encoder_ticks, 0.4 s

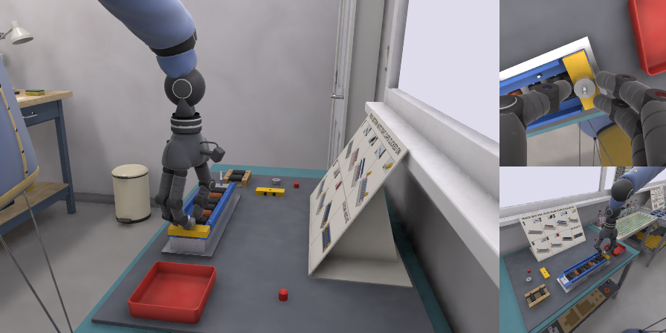R joints 123 37 -124 128 -64 13 -56, 603 -175 97, 0 1 -100, -61 -79 0, 27, tips 0 -26 176, 15 24 178, -15 24 178. Torso joints 582. Base. Camera 665 -941 442, 8 95 -30, 100 -8 1
3449,2471,639,3502,1315,2197,1408,27,0,-26,176,15,24,178,-15,24,178,582,0,0,2048

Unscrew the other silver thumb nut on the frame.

3432,2480,665,3498,1290,2195,1902,27,0,-25,176,15,24,178,-15,24,178,581,0,0,2048
